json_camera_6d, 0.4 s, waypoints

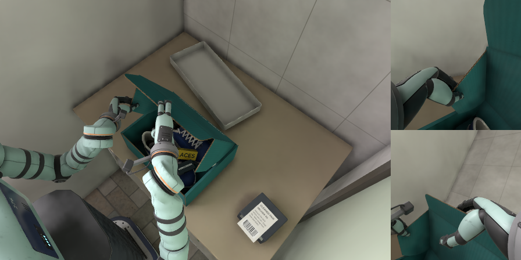R -100 -33 717, -27 -30 92, 28 -93 -22, 63, tips 13 3 104, 17 80 105, 3 77 105. L -200 -89 895, 67 -16 72, 59 71 -39, 0, tips 12 -34 103, 17 -44 105, 3 -43 104. Base. Camera 990, 1 -49 -87
{"right": {"position": [-0.100, -0.033, 0.717], "rotation": [-0.922, -0.200, -0.333, 0.283, -0.932, -0.225], "gripper": 0.063, "thumb": [0.013, 0.003, 0.104], "index": [0.017, 0.080, 0.105], "middle": [0.003, 0.077, 0.105]}, "left": {"position": [-0.200, -0.089, 0.895], "rotation": [0.447, -0.687, -0.572, 0.590, 0.708, -0.389], "gripper": 0.000, "thumb": [0.012, -0.034, 0.103], "index": [0.017, -0.044, 0.105], "middle": [0.003, -0.043, 0.104]}, "base": [0.000, 0.000, 0.000]}

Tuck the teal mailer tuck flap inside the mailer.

{"right": {"position": [-0.119, -0.004, 0.751], "rotation": [-0.944, -0.122, -0.306, 0.239, -0.892, -0.383], "gripper": 0.048, "thumb": [0.013, 0.004, 0.104], "index": [0.018, 0.072, 0.106], "middle": [0.004, 0.074, 0.105]}, "left": {"position": [-0.199, -0.089, 0.893], "rotation": [0.451, -0.685, -0.573, 0.585, 0.711, -0.390], "gripper": 0.000, "thumb": [0.017, -0.063, 0.086], "index": [0.016, -0.023, 0.094], "middle": [0.003, -0.040, 0.102]}, "base": [0.000, 0.000, 0.000]}
